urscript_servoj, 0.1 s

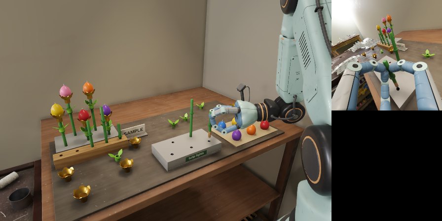R joints 65 33 135 81 91 -34, 308 -173 137, 81 56 -15, 28 -60 -75, 5, tips 0 -11 131, 11 8 132, -8 0 130. Torso joints 239. Base. Camera 31 407 452, 57 -71 -41, -79 -62 -2
servoj([1.1388, 0.5675, 2.3546, 1.4073, 1.5904, -0.5882])
rq_move(245)
set_thumb([0.000, -0.011, 0.131])
set_index([0.011, 0.008, 0.132])
set_middle([-0.008, 0.000, 0.130])
set_torso([0.239])
set_base([0.000, 0.000, 0.0000])

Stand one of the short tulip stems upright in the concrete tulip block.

servoj([1.1357, 0.5869, 2.3527, 1.4101, 1.5859, -0.6051])
rq_move(255)
set_thumb([0.000, -0.008, 0.129])
set_index([0.004, 0.000, 0.127])
set_middle([0.000, 0.002, 0.126])
